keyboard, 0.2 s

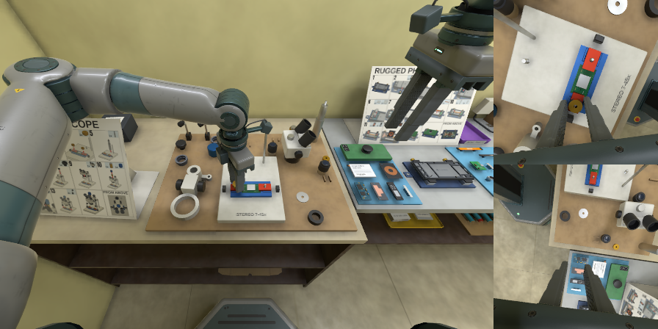R 324 257 333, 0 100 0, 0 0 100, 31. L -31 485 358, 0 100 0, 47 0 -88, 32. Base. Head 0 48. Camera 557, 0 74 67, 100 0 0

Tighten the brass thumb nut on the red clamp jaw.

L> q24
